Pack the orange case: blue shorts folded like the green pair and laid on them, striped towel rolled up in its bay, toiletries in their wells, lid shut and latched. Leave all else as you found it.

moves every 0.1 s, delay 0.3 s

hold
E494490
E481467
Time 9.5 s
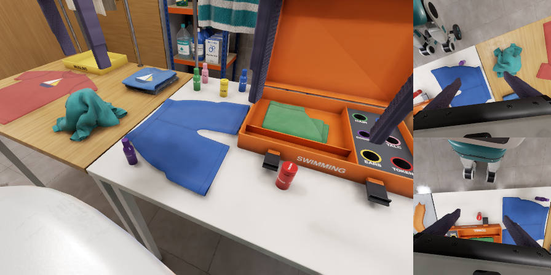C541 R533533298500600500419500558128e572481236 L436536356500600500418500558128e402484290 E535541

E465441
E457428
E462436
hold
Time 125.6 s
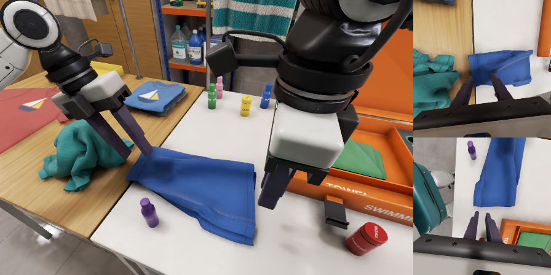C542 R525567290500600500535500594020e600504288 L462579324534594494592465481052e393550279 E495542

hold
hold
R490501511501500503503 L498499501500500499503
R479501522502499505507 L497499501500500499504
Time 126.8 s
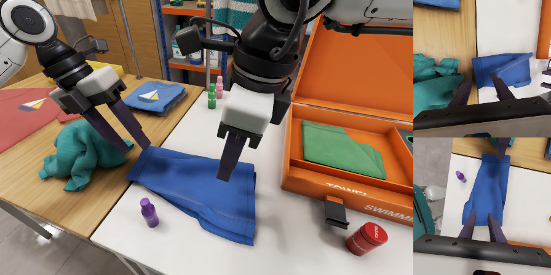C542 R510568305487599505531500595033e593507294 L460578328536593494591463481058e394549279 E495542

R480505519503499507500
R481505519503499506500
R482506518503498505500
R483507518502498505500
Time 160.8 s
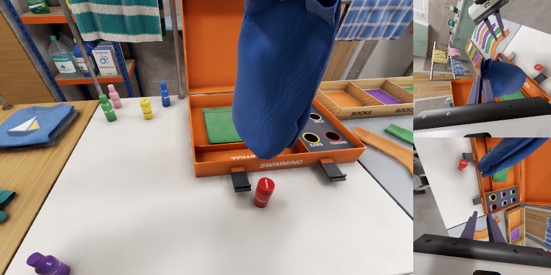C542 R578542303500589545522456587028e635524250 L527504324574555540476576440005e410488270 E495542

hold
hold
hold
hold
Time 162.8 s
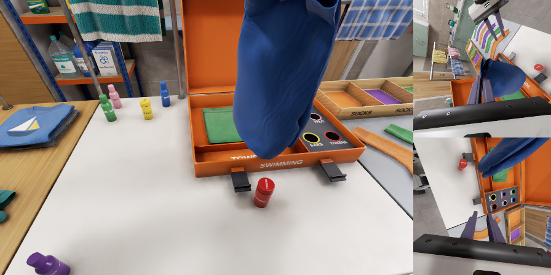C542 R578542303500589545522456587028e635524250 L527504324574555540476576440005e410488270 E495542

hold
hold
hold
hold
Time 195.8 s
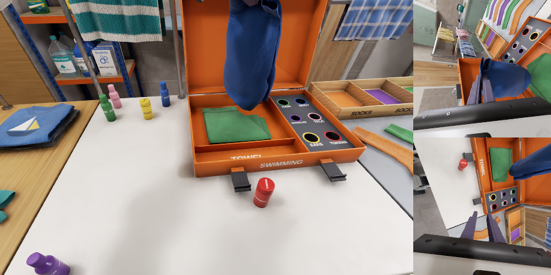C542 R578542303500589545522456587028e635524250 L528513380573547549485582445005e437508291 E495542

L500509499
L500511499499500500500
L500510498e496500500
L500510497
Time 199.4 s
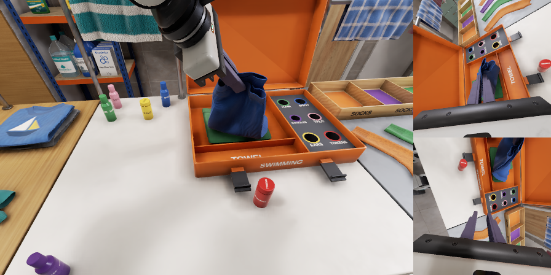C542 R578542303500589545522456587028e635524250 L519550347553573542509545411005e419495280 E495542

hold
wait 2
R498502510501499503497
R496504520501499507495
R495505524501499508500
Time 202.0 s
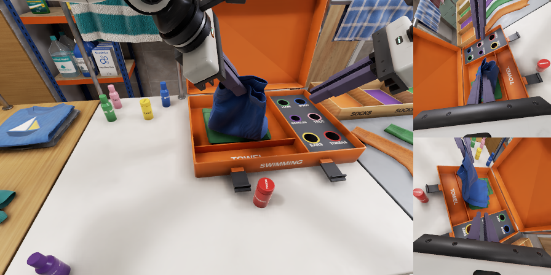C542 R563556349452577542535472590010e632529261 L520550346554573542507546411005e419496280 E495542

R484512520496500504500 L504491497501501500500
R484513521496500504500 L504491497
R483513521495501505489 L504491497501501500500
R482513520495501504500 L505490497
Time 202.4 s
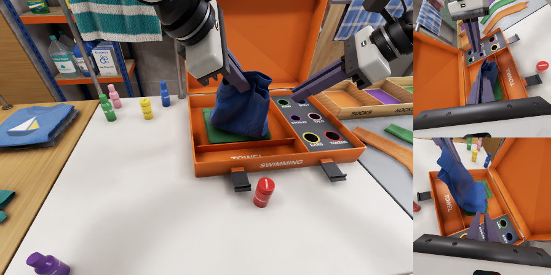C542 R556562359447577536537483591013e627529271 L522547345555572542506547412005e420494280 E495542

R482514520496501504500 L505489496501501500500
R482514520496501504500 L505490496501501500500e504492496
R483513519496501504500 L505491496501501500500e504493496
R489508512 L503494498
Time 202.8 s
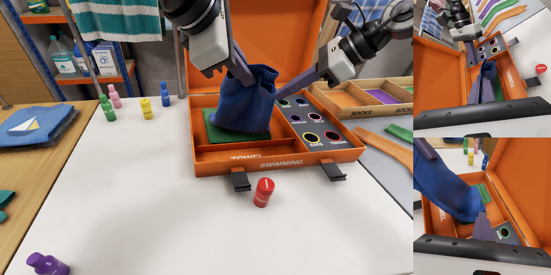C542 R549568368442576530538493592000e619530281 L524543344555572543505549413005e421493279 E495542

R496502504500501501500
R500499500
hold
hold
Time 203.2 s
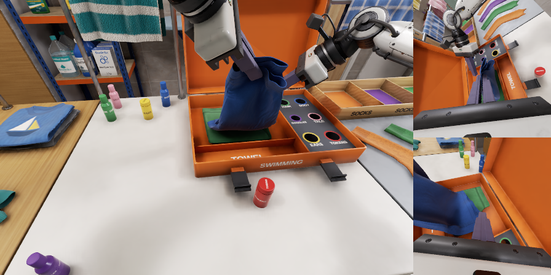C542 R542573376439575526539500592000e611532289 L526539342555571543504550413005e422490278 E495542

hold
R494505502
R488510504
R486513504
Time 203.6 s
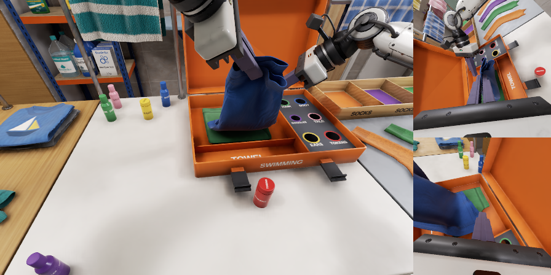C542 R542573376439574527540500592000e612532289 L526539342556571543504550413005e422490278 E495542

R488511504
R491511503
R495510502
R497509501
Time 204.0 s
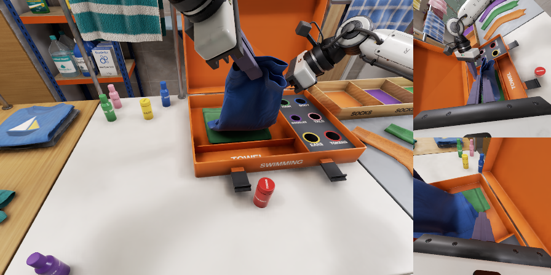C542 R537577377439574527540500592000e610533291 L526539342556571543504550413005e422490278 E495542

R499509500
R499509499
R500508500
R500508500
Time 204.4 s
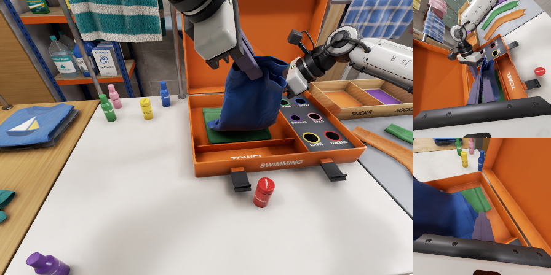C542 R535582378439574527540500592000e608535292 L526539342556571543504550413005e422490278 E495542

R500508500
R500507500
R500506500
hold
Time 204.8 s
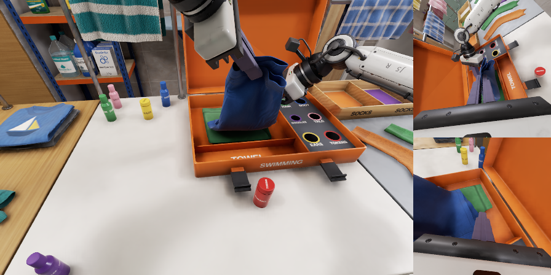C542 R535586378439574527540500592000e608537292 L526539342556571543504550413005e422491278 E495542

hold
L496495508502498500500
L493490516504497500500
L492489519504497500500
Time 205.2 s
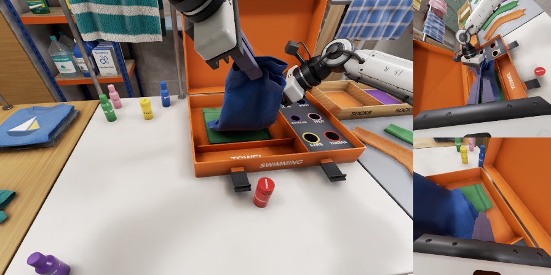C542 R534587378438574527540499592000e608538292 L526539342556571543504550413005e422491278 E495542

L492490518504497501500
L492490518505496501500
R501503500 L493490518505496500500
L493491517505496500500
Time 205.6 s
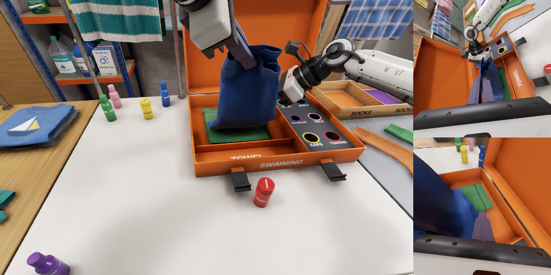C542 R535587378438574527540499592000e608538292 L523535349554569549507554416005e422490278 E495542

L493492517505496500500
L494492517504497500500
L494492518503497501500e505499501
L494493518502497501500e507499501
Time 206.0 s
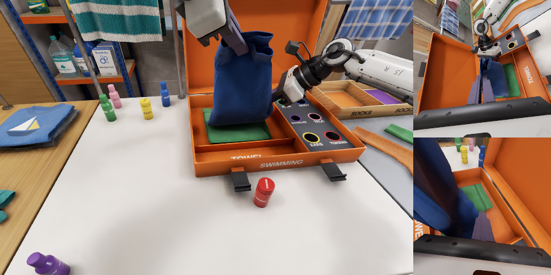C542 R535587378438574527540500592000e608538292 L519531356550565557511560421005e423489277 E495542

L494493518503497500500e506500502
L494494518503497500500e505501502
L494494517503497500500e506501503
L495495515502497500500e505501502
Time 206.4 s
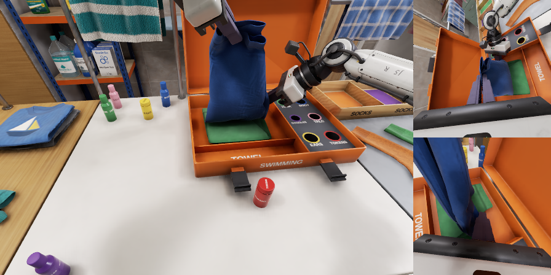C542 R535586378438574527540499592000e608538292 L517527364547563562514564424005e425489278 E495542

L496495513502497500500e505500502
L497496510503497501500e505498500
L498497507503497501500e504497498
Le502498499
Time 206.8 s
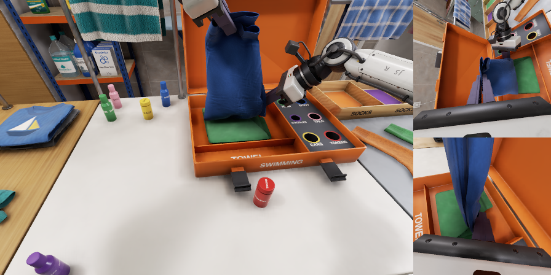C542 R535586378438574527540499592000e608538292 L514525371544561566517566427005e427490279 E495542

hold
hold
hold
L500502498
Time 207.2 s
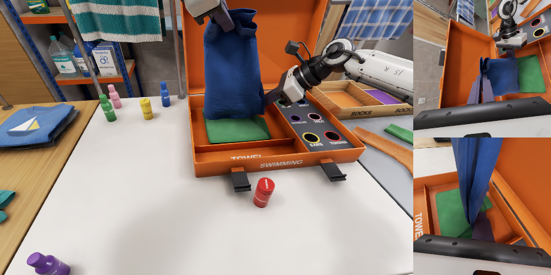C542 R535587378438574527540500592000e608538292 L513524374541560569518568429005e429489279 E495542

L500503496499501499500
L501505493498501499500
L502508489498501500500
L503509486499501500500
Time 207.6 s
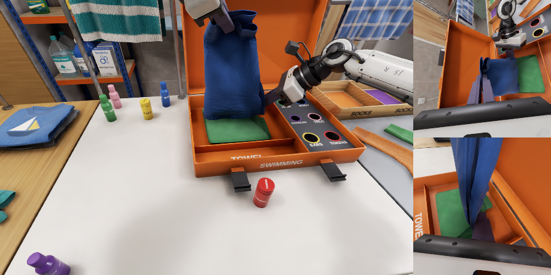C542 R535587378438574527540500592000e608538292 L514525373541560568518568429005e429489279 E495542

L502510486498501499500e495496495
L502511486498501499500e495496496
L503510486498502500500e495498497
L503509487497502500500e496499498
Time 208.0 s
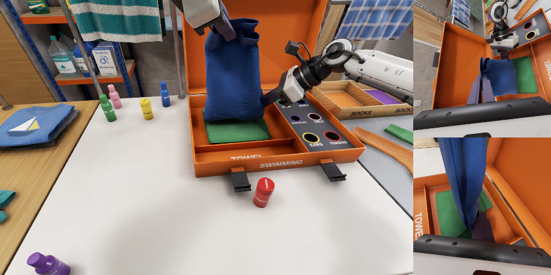C542 R535587378438574527540499592000e608538292 L514528368543561566518566427005e426489278 E495542

L502509488497502499500
L502509488497502499500
L503509487496502499500
L503509487496502500500
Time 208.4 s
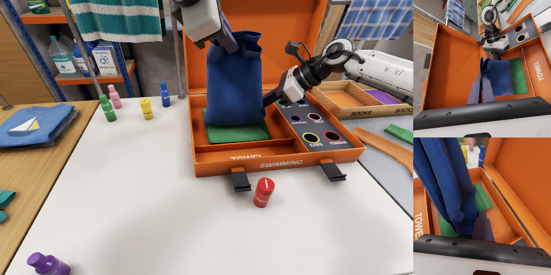C542 R535587378438574527540499592000e608538292 L516533362545564562516563424005e424488276 E495542

L502509488496503500500
L502509490496503499500
L502510491497502499500
L502510492497501499500
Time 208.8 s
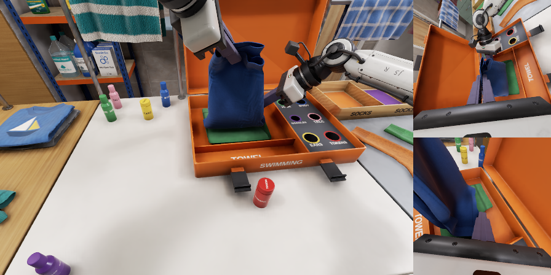C542 R535587378438574527540499592000e608538292 L517537356548566558514559420005e422489276 E495542

L501510493496501500500
L500510493496501500500
L501510493496501499500
L501510494496501499500
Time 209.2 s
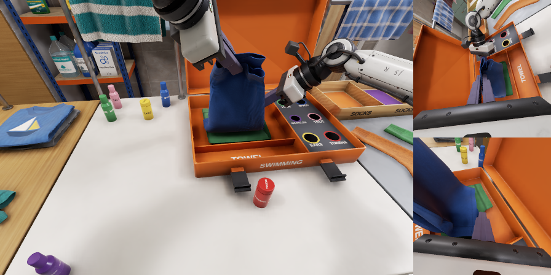C542 R535587378438574527540499592000e608538292 L517541352550569553512555417005e420490277 E495542

L501511495496501500500
L500511495496501500500
L500511495496501499500e499503501
L500512496496501499500
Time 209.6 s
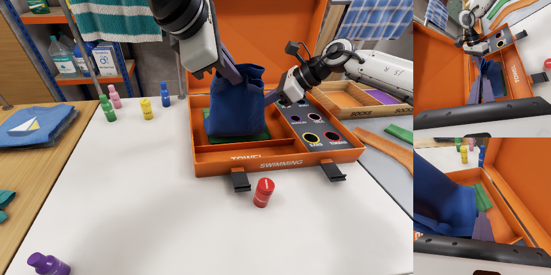C542 R535587378438574527540499592000e608538292 L518545349551571548511550414005e419492278 E495542

L500511498497501499500
L500506499498500500500
L500502500499500500500
hold
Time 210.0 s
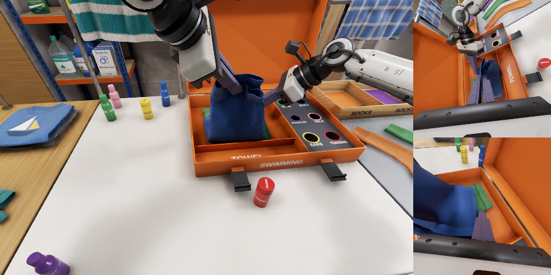C542 R535586378438574527540499592000e608538292 L518550347553573543510545411005e418494279 E495542

hold
hold
L500500500
L500498501
L500490506503499500500
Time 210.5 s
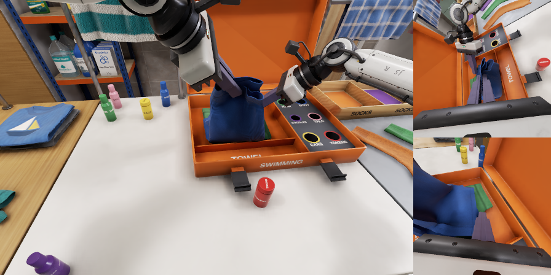C542 R535586378438574527540499592000e608538292 L518551347553574542510544411005e418495280 E495542

L500481511506498500500
L500477513506498500500
L500477514506498499500
L500479514507498499500
L500480514508498499500
